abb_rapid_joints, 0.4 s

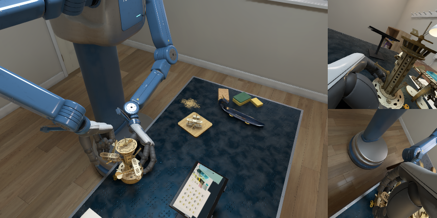R joints 54 101 -93 121 100 -46 -110, 370 -558 144, 31 -20 -93, -35 88 -31, 43, tips 21 35 177, 34 98 178, 10 102 179, -14 57 94, -30 56 85. L joints 25 -7 -91 74 -45 -45 149, 460 -470 40, 13 -86 -49, -99 -11 -8, 85, tips 22 -4 177, 34 -95 179, 9 -126 178, -14 -61 80, -31 -59 73. Torso joints 501. Camera 895 -916 932, -38 63 -67, 86 51 -1
T_ROB_R: MoveAbsJ [54.4,100.9,-92.9,121.0,100.4,-45.9,-109.8], vmax, fine, tool0;
T_ROB_R: g_MoveTo 43.4;
T_ROB_R: Set_thumb [21.3,35.2,176.6];
T_ROB_R: Set_index [33.6,97.9,177.7];
T_ROB_R: Set_middle [9.6,101.9,178.6];
T_ROB_R: Set_ring [-13.8,57.2,94.0];
T_ROB_R: Set_little [-30.4,55.5,84.7];
T_ROB_L: MoveAbsJ [25.0,-6.9,-90.7,74.0,-45.0,-45.1,149.4], vmax, fine, tool0;
T_ROB_L: g_MoveTo 85.5;
T_ROB_L: Set_thumb [21.6,-4.0,177.3];
T_ROB_L: Set_index [34.1,-95.3,178.7];
T_ROB_L: Set_middle [9.4,-126.2,177.9];
T_ROB_L: Set_ring [-14.1,-61.2,79.5];
T_ROB_L: Set_little [-31.2,-59.4,72.6];
Set_torso [501.4];

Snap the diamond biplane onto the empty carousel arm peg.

T_ROB_R: MoveAbsJ [54.4,101.0,-93.0,121.0,100.7,-45.7,-110.4], vmax, fine, tool0;
T_ROB_R: g_MoveTo 42.3;
T_ROB_R: Set_thumb [21.0,35.2,177.3];
T_ROB_R: Set_index [33.6,97.5,177.8];
T_ROB_R: Set_middle [8.9,100.1,178.4];
T_ROB_R: Set_ring [-13.9,57.6,93.4];
T_ROB_R: Set_little [-30.2,55.0,84.5];
T_ROB_L: MoveAbsJ [24.9,-7.1,-90.7,73.7,-45.5,-45.2,149.6], vmax, fine, tool0;
T_ROB_L: g_MoveTo 70.6;
T_ROB_L: Set_thumb [20.6,-22.4,178.0];
T_ROB_L: Set_index [32.6,-85.1,176.2];
T_ROB_L: Set_middle [9.6,-119.7,177.2];
T_ROB_L: Set_ring [-14.3,-61.6,79.2];
T_ROB_L: Set_little [-30.7,-59.3,72.6];
